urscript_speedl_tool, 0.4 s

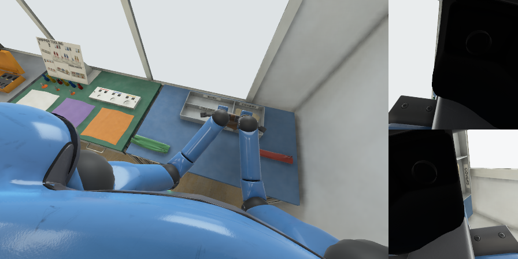R 267 671 473, 20 72 66, 21 -69 69, 6. L 157 672 507, 21 72 66, -21 70 -69, 7. Base. Camera 898, 0 86 51, 100 0 0

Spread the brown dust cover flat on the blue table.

speedl(in_tool([0.000, 0.000, 0.000, 0.00, 0.00, 0.00]), a=5) # right
rq_move(249) # right
speedl(in_tool([0.000, 0.000, 0.000, 0.00, 0.00, 0.00]), a=5) # left
rq_move(239) # left
set_base([0.000, 0.000, 0.000])
